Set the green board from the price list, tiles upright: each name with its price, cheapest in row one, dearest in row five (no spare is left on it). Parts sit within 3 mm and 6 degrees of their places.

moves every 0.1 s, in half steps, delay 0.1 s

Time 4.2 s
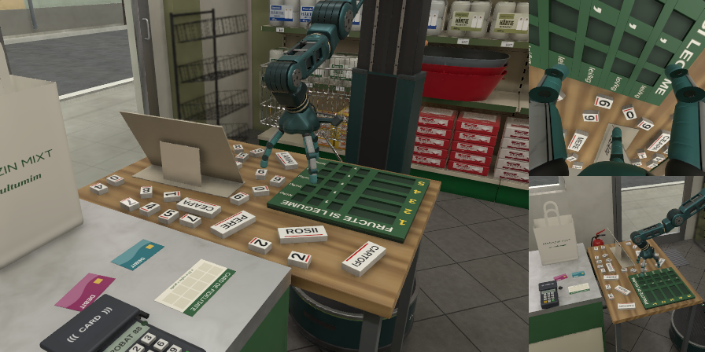C525 R518609496500600500439500421148t500416653i573542653m427542653e540527534

hold
R492496498499506503500
R477488493500516507500
R456476487498532511500
R435464480495548518500
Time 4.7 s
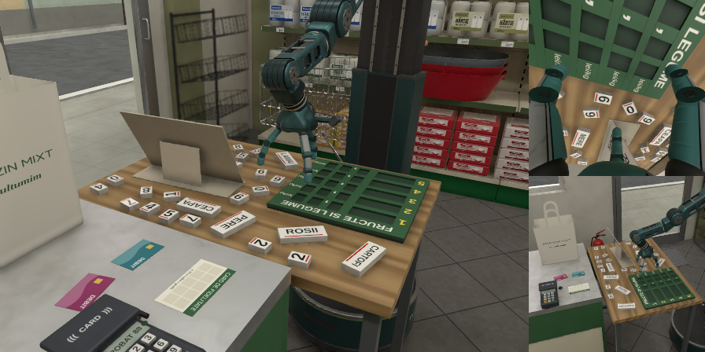C525 R515608495497600500433498426148t500416653i573542653m427542653e539526534

R421456477492558521500
R417450477491564520500
R415450478488568519500
R418450479486570516500
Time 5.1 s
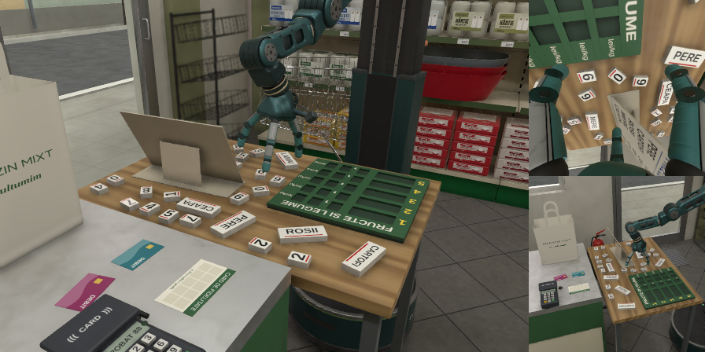C525 R498598490482598499409483462148t500416653i573542653m427542653e532520534

R417450481482570513500
R417452484480570513500
R418454486478570509500
R417454489474570507500
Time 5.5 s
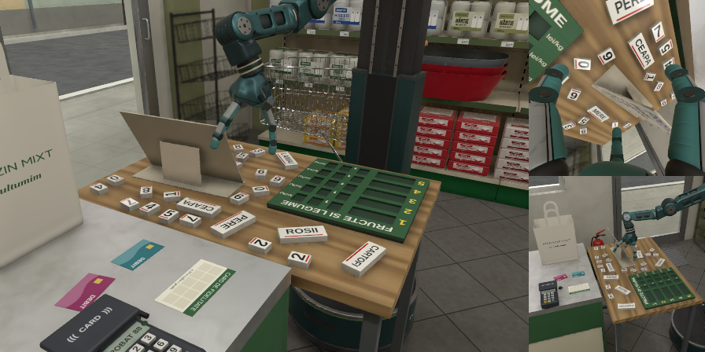C525 R480587486472596499405472515148t500416653i573542653m427542653e524515537

R416454494470568505500
R416456501467566504500
R414458510465564505500
R412460518462562507500
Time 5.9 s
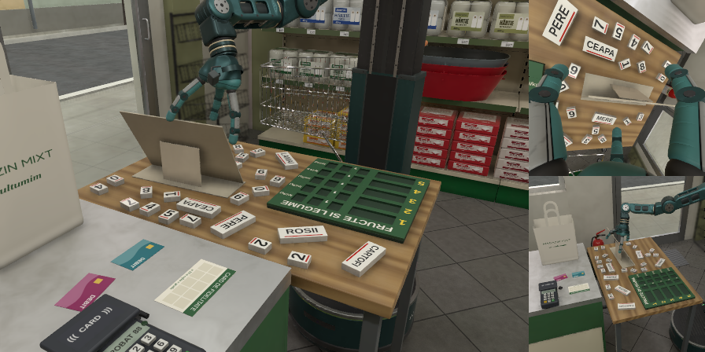C525 R462578485467594494427479565148t500416653i573542653m427542653e519515543

R413460527460560508500
R414460533459558510500
R421462536460552511500
R433466536463544512500
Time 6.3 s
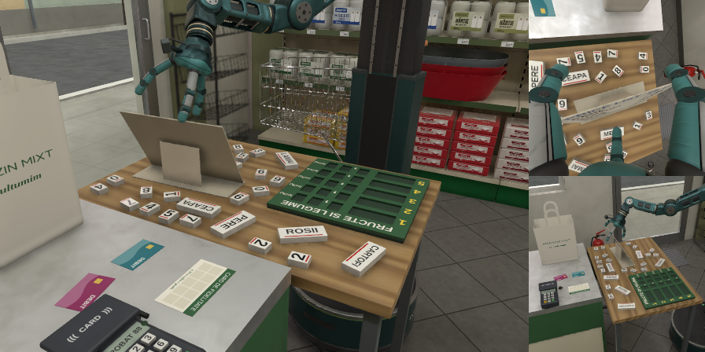C525 R443569491457589484463499593148t500416653i573542653m427542653e516523553

R450474529471534511500
R468480520479522508500
R480488513487514506500
R488494507492508503500
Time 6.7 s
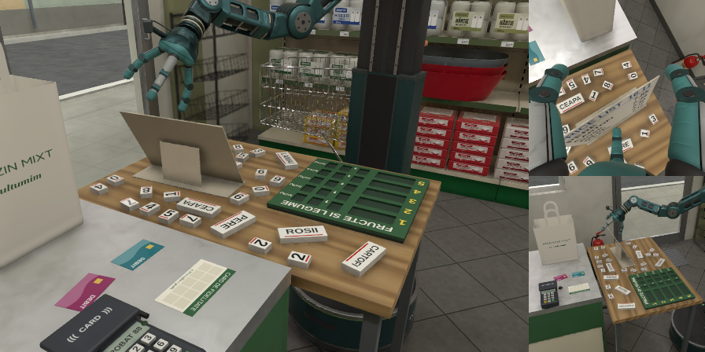C525 R433563497447582478485517597148t500416653i573542653m427542653e517529559

R494496502497504502500
R497498502498502501500
hold
hold
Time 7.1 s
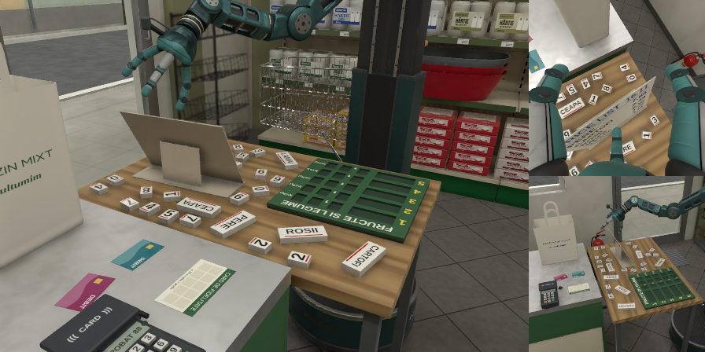C525 R431562497445580477488519597148t500416653i573542653m427542653e517530560

R501500502
R512496511503506501500
R526492526506516501500
R546486547507528503500
R561478563505540504500
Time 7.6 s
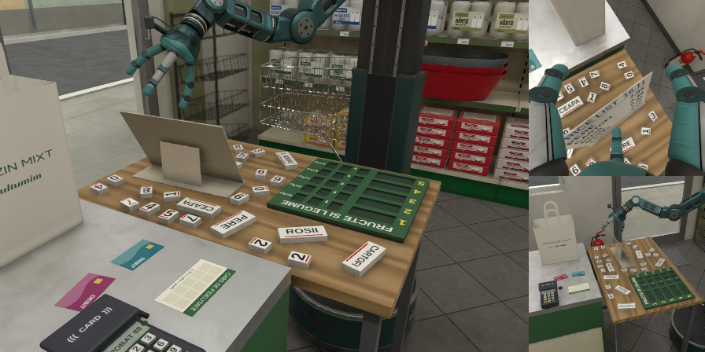C525 R434562500444581481493518598148t500416653i573542653m427542653e520534561

R570474574499550503500
R573474577495556503500
R571474578489560502500
R569476575485560502500
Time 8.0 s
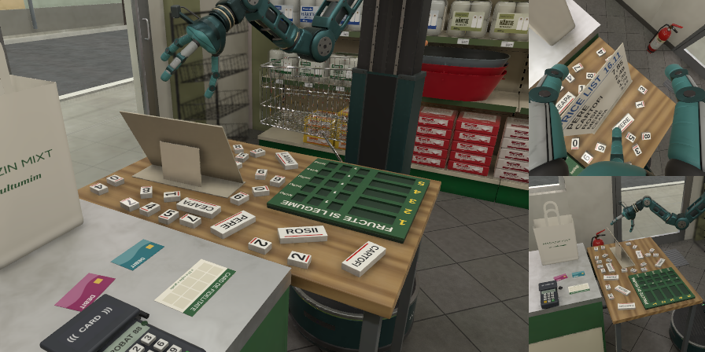C525 R448557516439579501525518595148t500416653i573542653m427542653e534547565

R561478566482554505500
R551482555482546505500
R537486540486534504500
R523492526490522504500
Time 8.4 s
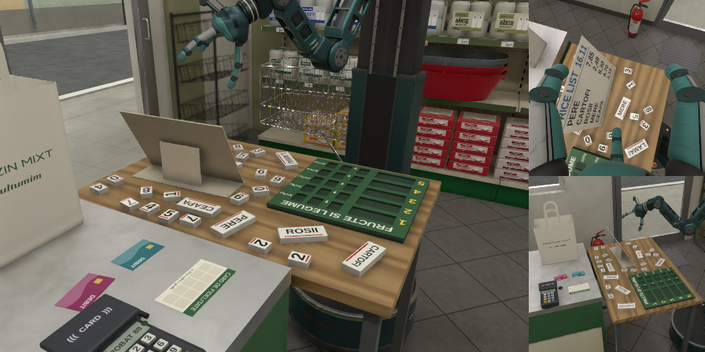C525 R461552530440579514558531575148t500416653i573542653m427542653e545554568

R513496513494514502500
R507498507497508499500
R505498504500504500500
hold
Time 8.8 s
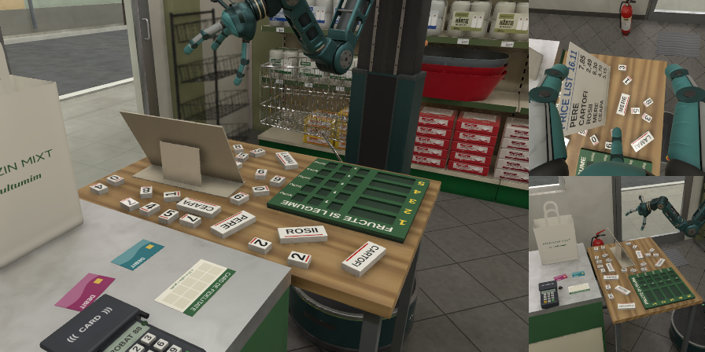C525 R465551534441579517566536566148t500416653i573542653m427542653e548555569

hold
hold
R509500487502492499500
R518498469502480496500
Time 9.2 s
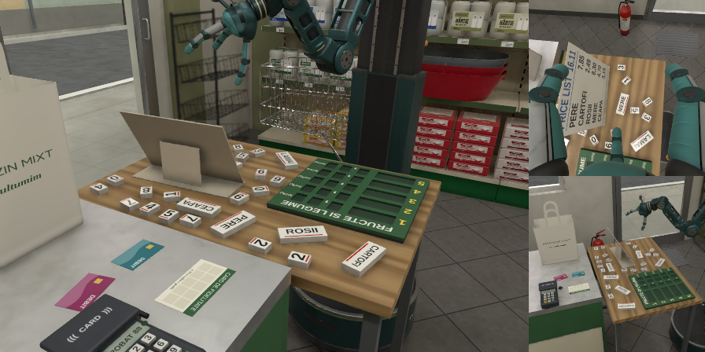C525 R465550534441579517566536565148t500416653i573542653m427542653e548555569

R534498445507466493500
R546498426510454494500
R552496415513444494500
R555496411513440494500
